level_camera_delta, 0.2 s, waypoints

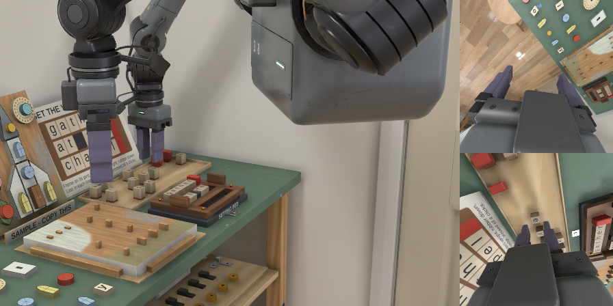R -185 521 1609, 0 100 -1, 81 -1 -59, 30. L -180 319 956, 0 100 0, -19 0 98, 94. Base. Camera 587, 0 31 95, 100 0 0

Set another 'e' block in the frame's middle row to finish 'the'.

R499509501500500500500 L500500500 B500500500
